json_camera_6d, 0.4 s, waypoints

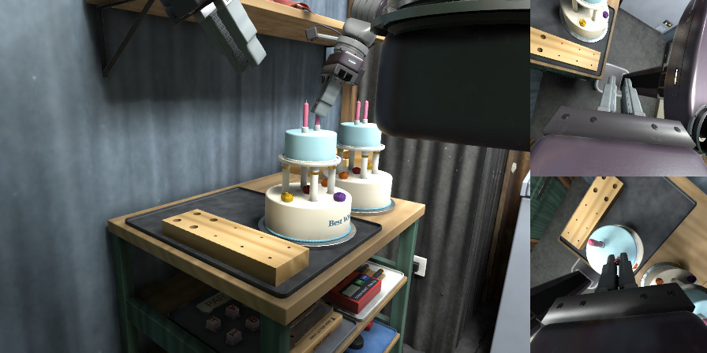R 118 -143 776, -43 89 16, -14 -24 96, 9. L -22 -147 443, 51 71 49, 77 -13 -63, 14. Base. Camera 323, 2 -97 -25
{"right": {"position": [0.118, -0.143, 0.776], "rotation": [-0.891, -0.392, -0.229, -0.140, -0.243, 0.960], "gripper": 0.009}, "left": {"position": [-0.022, -0.147, 0.443], "rotation": [0.380, -0.696, 0.609, 0.770, -0.127, -0.625], "gripper": 0.014}, "base": [0.000, 0.000, 0.000]}

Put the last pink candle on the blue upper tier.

{"right": {"position": [0.118, -0.143, 0.777], "rotation": [-0.891, -0.393, -0.229, -0.140, -0.243, 0.960], "gripper": 0.030}, "left": {"position": [-0.022, -0.147, 0.443], "rotation": [0.380, -0.696, 0.609, 0.770, -0.127, -0.625], "gripper": 0.014}, "base": [0.000, 0.000, 0.000]}
